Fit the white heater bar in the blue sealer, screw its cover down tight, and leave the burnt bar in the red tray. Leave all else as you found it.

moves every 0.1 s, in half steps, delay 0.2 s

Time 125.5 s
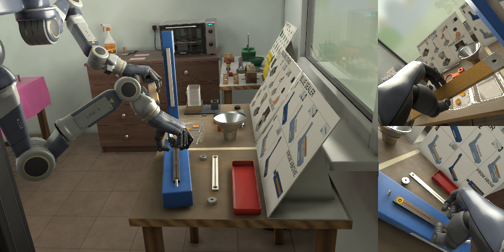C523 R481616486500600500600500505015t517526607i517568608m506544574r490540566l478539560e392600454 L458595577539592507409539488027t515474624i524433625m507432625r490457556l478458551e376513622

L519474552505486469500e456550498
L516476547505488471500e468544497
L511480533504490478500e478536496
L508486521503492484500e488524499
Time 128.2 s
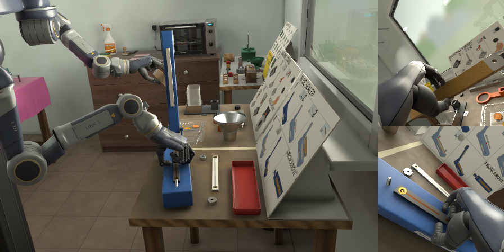C523 R482628485500600500600500505015t517526607i517568607m506543574r490540566l478539560e388601451 L466586596567571521432570478027t515475624i524433625m507432625r490457556l478458551e361530622

Ri501495500
Rt501501500i501495500 Lt502482495i498509498m499507498
Rt501498500i500499500
Rt500501499i500498499m500500499r500500499l501500499
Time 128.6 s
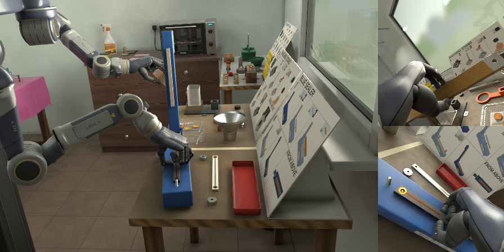C523 R482628485500600500600500505007t517531607i518562608m506543574r490540566l478539560e388601451 L466586596567571521432570478027t515475624i524433625m507432625r490457556l478458551e361530622

Rt500502498m500500497r500500497l501500497
Rt500504499i500496499
Rt500503499m500500497r500500497
Rm500500497r500500497l500500498
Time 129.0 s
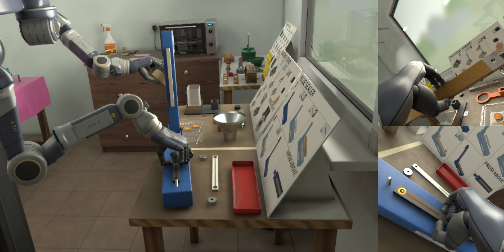C523 R482628485500600500600500505007t518530606i518561607m506543573r490540566l479539559e388601451 L466586596567571521432570478027t516474624i523432625m506432625r490457556l478458551e361530622

Rm500500497l500500498
Rm500500497r500500497l500500498
Rm500500497r500501498l500501498
R500500498
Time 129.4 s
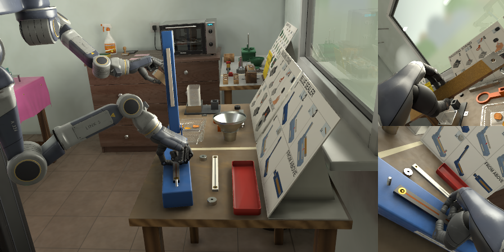C523 R482628485500600500600500505006t518532606i518561608m506544569r490540561l479539556e388601451 L466586596567571521432570478027t516474624i523432625m506432625r490457556l478458551e361530622

R500492498
R498480498m500501499r499501499l500501499
R498466498
R500452498
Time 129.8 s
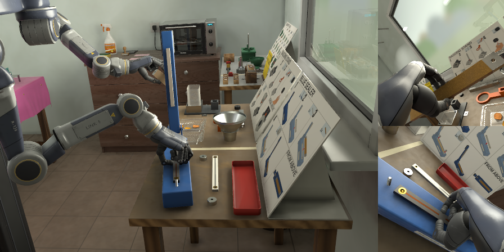C523 R482627485500600500600500505006t518532606i518561608m506544566r490541559l479540554e388601451 L466586596567571521432570478027t516474624i523432625m506432625r490457556l478458551e361530622

R508430495500502500500
R519416492
R551436483500504500500
R582466472500508500500i501495498r500501499
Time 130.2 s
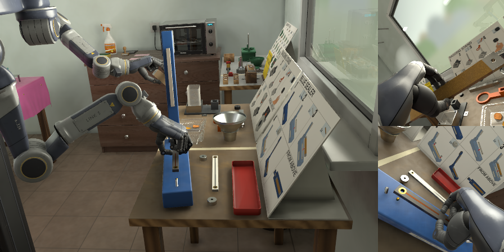C523 R482616484500600500600500504006t518532606i518561608m506545565r490541559l478541553e392600454 L466586595567571521432570478027t516474624i523432625m506432625r490457556l478458551e360530622

R597488465500510500500
R601496465500510500500
R601498465500508498500
R601500467500508498500
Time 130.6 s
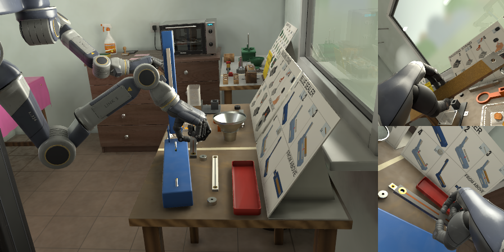C523 R499607479499600500600501499006t518532606i518561608m506545565r490542558l478541553e407594461 L466586596567571521432570478027t516474624i523432625m506432625r490457556l478458551e361530622

R597510467500510498500
R590524470500510498500 Lt501482495
R560552478
R529576487502504496500
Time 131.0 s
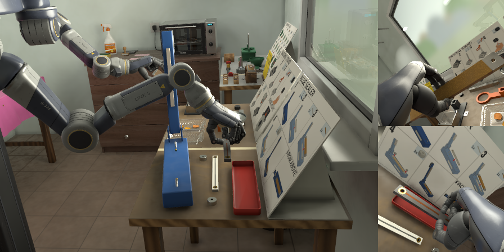C523 R522608472499600500600501492006t518532606i518561608m506545565r490542558l478541553e424585463 L466586595567571521432570478027t516474624i523432625m506432625r490457556l478458551e360530622

R509570493
R500548498
R496524500
R496508498
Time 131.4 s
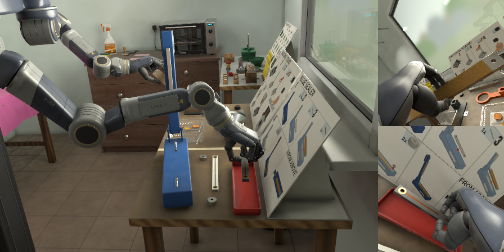C523 R531621469499600500599501489006t518532606i518561608m506545565r490542558l478541553e428582461 L467586595567571521432570478027t515474624i523432625m506432625r490457556l478458551e360530622

hold
hold
R498512496496498500500
R497524494492496501500
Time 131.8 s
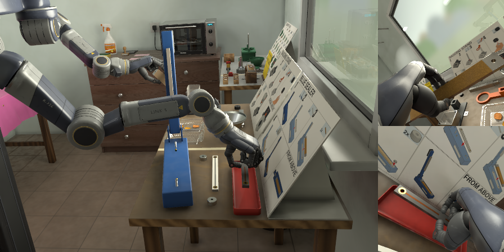C523 R531625469500600500599500489006t518532606i518561608m506545565r490542558l478541553e427583461 L466586596567571521432570478027t515474624i523432625m506432625r490457556l478458551e360530622

R498532496488496501500
R498534500484498501500
R498526500484500499500
R498518500490500499500
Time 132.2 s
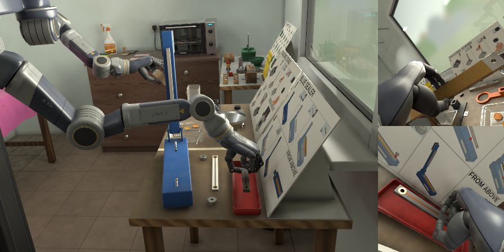C523 R531630468499600494600500491006t518532606i518561608m506545565r490542558l478541553e428583460 L466586595567571521432570478027t515474624i523432625m506432625r490457556l478458551e360530622

R498516500496500500500
R498514498t500501500i501496498
R498508496i500499499
Rt500499500i500501500
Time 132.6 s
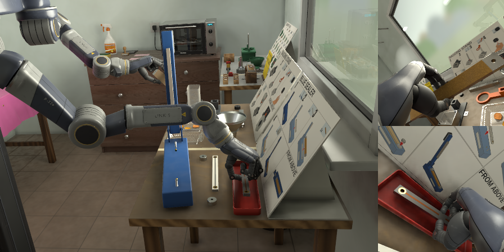C523 R531635469499599486600500491006t518532606i518561608m506545565r490542558l478541553e428582461 L466586596567571521432570478027t515474624i523432625m506432625r490457556l478458551e360530622

R498500498t500498499i500502500
Rt500496501i500503500
Rt500495500i500505500 Lt500482495
Ri499507500m500499504r500498503l500499502
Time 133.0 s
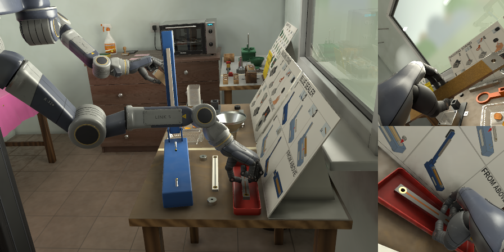C523 R531636468499599486600500491007t518531607i518562608m506545565r490542558l478541553e428582460 L466586595567571521432570478027t515474624i523432625m506432625r490457556l478458551e360530622

Ri499506499m500500506r500499505l500499504
Rt499499500i499503500m500500506
Rt499499500i499501500m500500505r500500504l500500502
Ri500499500l500500502
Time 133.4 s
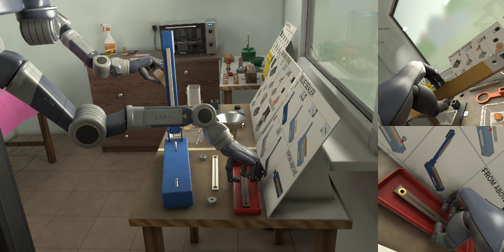C523 R531636468499599486600500491015t518526607i517568608m506544569r490541560l478540555e428582460 L466586596567571521432570478027t514474624i523433625m506432625r490457556l478458551e360530622

Rr500500502
Rm500500501r500500502
Rl501500501
hold
R498496498l501499501
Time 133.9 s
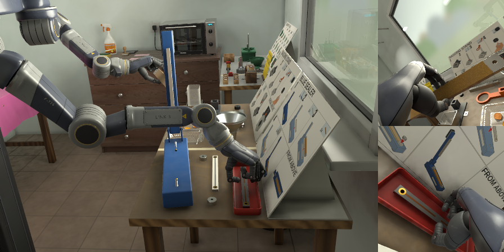C523 R531636468499599486600500491015t517526606i517568608m506544574r490541565l478540558e428582460 L466586596567571521432570478027t514474624i523433625m506432625r490457556l478458551e360530622

R498480498
R494460503e497498512
R480454520504500500500 Lt503482495m500508497
R464458542508498499500
R449474561510498499500
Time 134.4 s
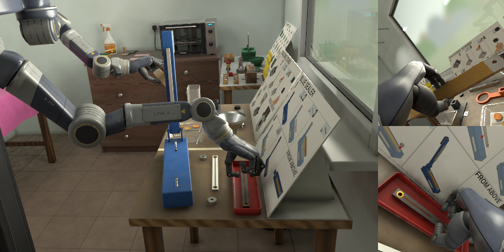C523 R530631469499599487600500491016t517525606i517568608m506544574r490541566l479539559e428582462 L467586595567571521432570478027t514474624i523433625m506432625r490457556l478458551e360530622

R438490572512498499500
R439498574512498501500
R446502567510498501500
R460508546508500499500
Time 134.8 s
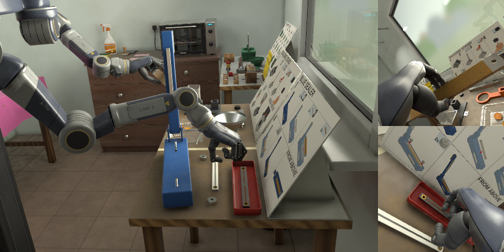C523 R518626484500600495600499493016t517525606i517568608m506544574r490541566l479539559e419587465 L466586596567571521432570478027t515474624i523433625m506432625r490457556l478458551e360530622

R476514524506500499500
R491508509
hold
hold
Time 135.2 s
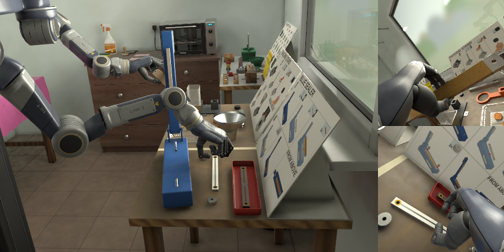C523 R511628494500600500600500493016t517525606i517568608m506544574r490541566l479539559e413590466 L466586596567571521432570478027t515474624i523433625m506432625r490457556l478458551e360530622

hold
R496506496499500494500
R493516493499500488500
R493528493499500488500
R495536492501500490500
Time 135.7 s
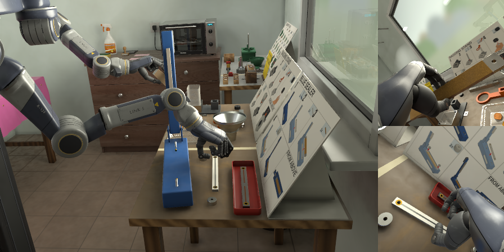C523 R511629494502600500600498493016t517525606i517568608m506544574r490541566l479539559e412591466 L466586596567571521432570478027t515474624i523433625m506432625r490457556l478458551e360530622

R496540496
R498536496500500498500
R500528498
R498520498
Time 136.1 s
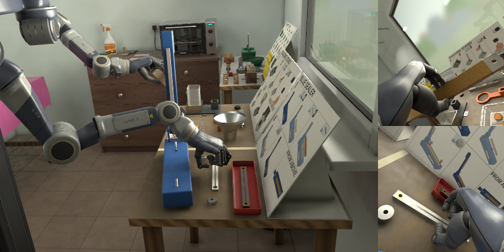C523 R511637493509600500599491493016t517525606i517568608m506544574r490541566l479539559e407594463 L466586595567571521432570478027t515474624i523433625m506432625r490457556l478458551e360530622

R498508498
Rt501500500
hold
Rt501504500i500496500
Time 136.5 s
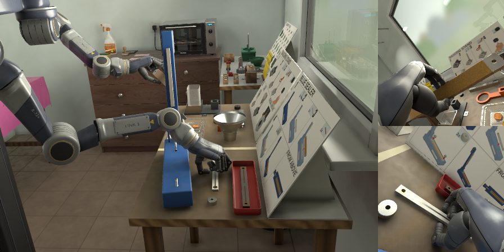C523 R511641493509600499599491493015t517526606i517568608m506544574r490541566l479539559e407594463 L466586596567571521432570478027t515474624i523433625m506432625r490457556l478458551e360530622

Rt501504501i501495500
hold
Rt500503501i500495500
Ri500495500
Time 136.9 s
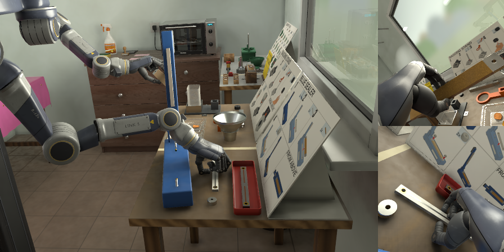C523 R511641493509600499599491493011t517528606i518565608m506544574r490541566l479539559e407594463 L466586596567571521432570478027t515474624i523433625m506432625r490457556l478458551e361530622

Ri500495500
Ri500499500
Rt500500499i500498499
Rt501502499i501497498m500500497r500500497l500500497
hold
Rt501503500i501496499m500500497r500500497l501500497
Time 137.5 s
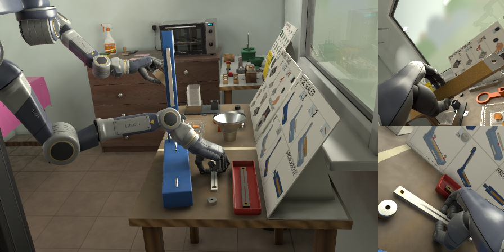C523 R511641493509600499599491493007t517530606i518561608m506544574r490541566l479539559e407594463 L466586596567571521432570478027t515474624i523433625m506432625r490457556l478458551e361530622

Rm500500497r500500497l501501498
Rm500500497l501501498
Rt500502499i500496498m500500497r500500497l500500498
Rm500500497l500500498
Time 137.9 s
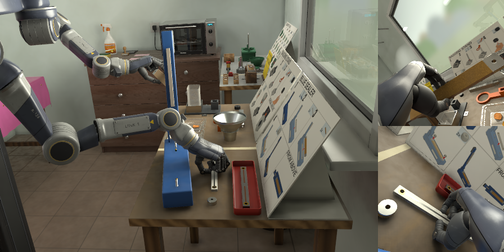C523 R511641493509600499599491493006t518532606i518561608m506544570r490540562l479540556e407594463 L466586595567571521432570478027t515474624i523433625m506432625r490457556l478458551e361530622

hold
R498494498m500500498r500501498l500501499
R498482498
R500460498
